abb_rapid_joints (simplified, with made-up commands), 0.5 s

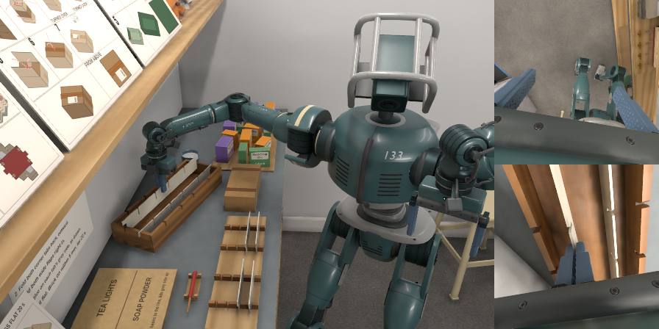R joints 94 111 -98 85 -91 86 145, 221 -668 89, 0 1 -100, -17 99 1, 2. L joints -14 134 41 114 136 -88 45, 340 241 343, 0 0 -100, 0 -100 0, 110. Torso joints 335. Base. Camera 1158 357 943, -71 -50 -49, -57 82 -3
T_ROB_R: MoveAbsJ [94.5,110.7,-98.5,85.5,-90.7,86.0,145.2], v10, fine, tool0;
T_ROB_R: g_MoveTo 1.8;
T_ROB_L: MoveAbsJ [-13.9,133.7,40.7,114.4,136.5,-88.5,45.2], v10, fine, tool0;
T_ROB_L: g_MoveTo 110.0;
Set_torso [335.3];
Set_base [0.0,0.0,0.0];

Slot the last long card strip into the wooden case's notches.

T_ROB_R: MoveAbsJ [93.8,110.5,-100.5,85.3,-90.3,83.4,145.2], v30, fine, tool0;
T_ROB_R: g_MoveTo 0.0;
Set_base [0.1,0.0,0.0];
